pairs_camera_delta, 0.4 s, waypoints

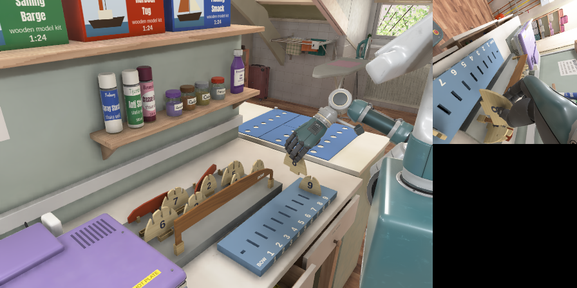R 270 44 1070, -33 67 67, -64 36 -68, 0, tips 16 40 123, 21 57 127, 4 53 125, -13 50 122, -28 60 110. Base. Camera 686, 0 -91 -42

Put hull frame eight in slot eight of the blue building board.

position x=+46 y=+67 z=+39 rotation rx=-0.1 ry=-12.7 rz=-5.3 grip=-1 thumb thumb_x=+0 thumb_y=+20 thumb_z=-9 index index_x=-1 index_y=-11 index_z=-4 middle middle_x=+1 middle_y=-5 middle_z=-3 ring ring_x=+1 ring_y=-3 ring_z=-1 little little_x=+0 little_y=+0 little_z=+0 | base forward=+0 left=+1 turn_left=-0.1
